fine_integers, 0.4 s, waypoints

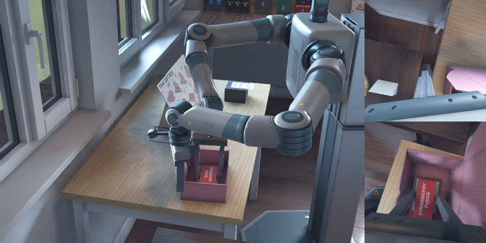R 464 227 35, 3 25 -97, 99 -14 0, 73. L 577 452 132, 0 0 -100, 9 -100 0, 0. Base. Camera 608 1738 1000, -3 -90 -44, -100 3 0
46427,22707,3504,-22321,-19378,-2907,7317,57653,45182,13233,31362,1475,11,0,0,0,0

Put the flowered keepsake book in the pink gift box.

44801,20504,10109,-22324,-19379,-2927,7317,57657,45189,13228,31374,1475,17,396,-3,-5,1
